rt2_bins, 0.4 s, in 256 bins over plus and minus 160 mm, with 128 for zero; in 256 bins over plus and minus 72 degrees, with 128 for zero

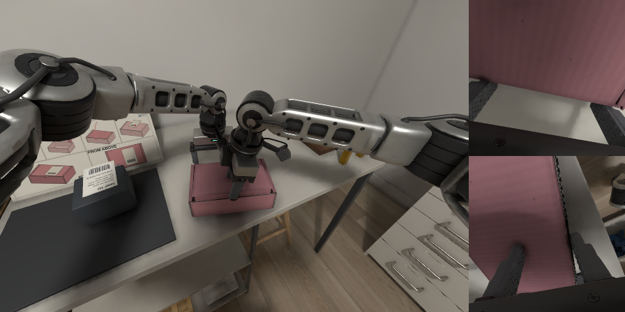R 442 3 870, 4 21 -98, -99 -12 -7, 55. L 560 53 833, 0 0 -100, -12 99 0, 110. Base. Head 0 40. Camera 125 -1 1226, 77 -1 -64, -1 -100 0

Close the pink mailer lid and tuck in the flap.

0 126 128 122 127 137 128 128 128 128 128 128 128 128 0 128 128 128 128 128
